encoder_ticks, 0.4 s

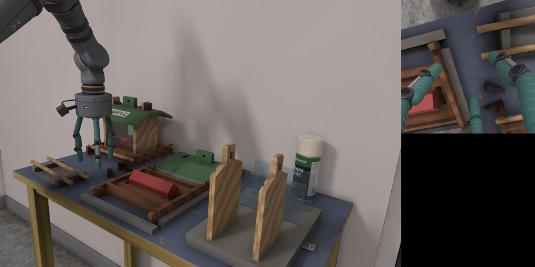R joints 30 -74 42 99 -12 45 -21, 480 191 63, 0 0 -100, -79 61 0, 87. Torso joints 846. Base. Camera 295 -697 385, 51 82 -26, 86 -51 5
2392,1208,2531,3176,1914,2558,1815,87,846,0,0,2048

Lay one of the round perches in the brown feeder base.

2315,1126,2536,3190,1925,2539,1985,87,846,0,0,2048
